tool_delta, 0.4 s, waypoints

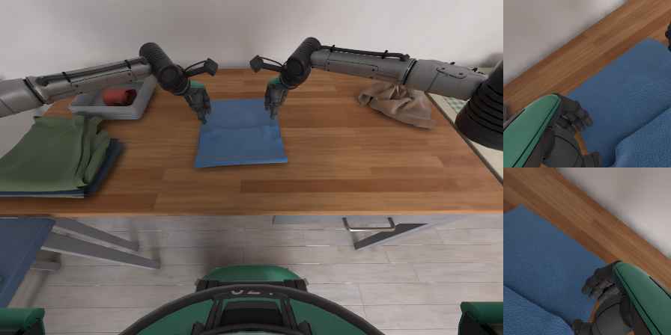R 64 411 495, -11 98 -16, -15 15 98, 38, tips 14 20 124, 21 73 125, 4 73 125, -13 74 122, -28 76 109. L -150 406 468, 14 98 -13, -1 -13 -99, 38, tips 15 -21 124, 21 -73 125, 4 -74 125, -13 -74 122, -28 -76 109. Base. Head 0 49. Camera 1268, 0 84 55, 100 0 0

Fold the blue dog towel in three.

R491585485492489485502t500499500i500501500m500501500r500500500l500501500 L488405483508488514502t500501500i500499500m500499500r500499500l500499500 B500500500 E499499
